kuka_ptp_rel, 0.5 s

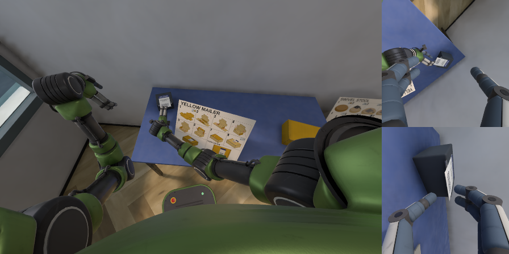R joints -38 23 60 -33 -61 62, 687 46 76, 95 -23 -21, 20 -5 98, 31, tips 0 -25 145, 12 24 147, -12 24 147. L joints 9 24 134 -1 -100 -159, 575 270 397, 37 -16 -91, 86 42 27, 92, tips 0 55 146, 12 -54 147, -12 -54 147. Torso joints 644. Base. Camera 99 -12 852, 48 -10 -87, -20 -98 0

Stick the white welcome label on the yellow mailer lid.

R: PTP_REL {A1 2.74, A2 5.31, A3 -8.42, A4 -0.02, A5 4.34, A6 -1.06}
R: GRIP(22.7)
R: SET_thumb({thumb_x 0.0, thumb_y 4.3, thumb_z 0.0})
R: SET_index({index_x 0.0, index_y -5.1, index_z 0.1})
R: SET_middle({middle_x 0.0, middle_y -5.3, middle_z -0.5})
L: PTP_REL {A1 0.00, A2 -0.01, A3 0.06, A4 0.00, A5 -0.04, A6 0.00}
L: GRIP(91.8)
